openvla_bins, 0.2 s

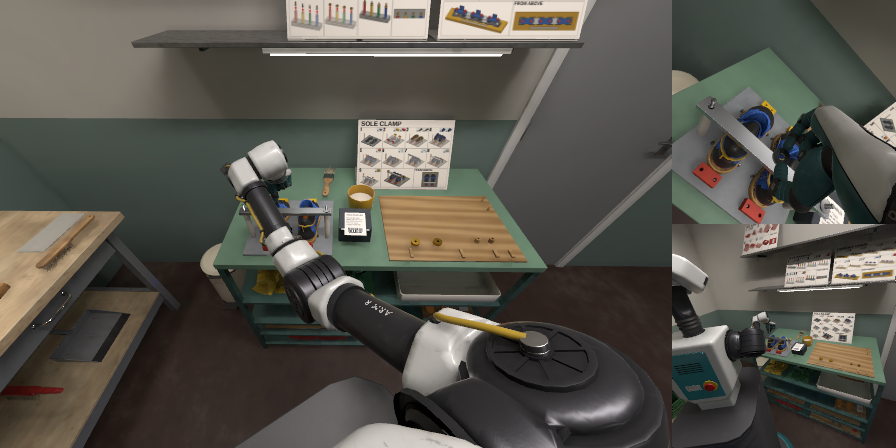R -186 -79 775, 0 70 71, -17 -70 69, 9, tips 18 30 107, 18 62 108, 6 45 63, -10 42 56, -22 42 51. Base. Head -30 45. Camera 710, 0 -71 -71

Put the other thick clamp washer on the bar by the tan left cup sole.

128 128 129 128 128 128 0 128 128 128 128 128 128 128 128 128 128 128 128 128 128 128 154 162 128 128 128
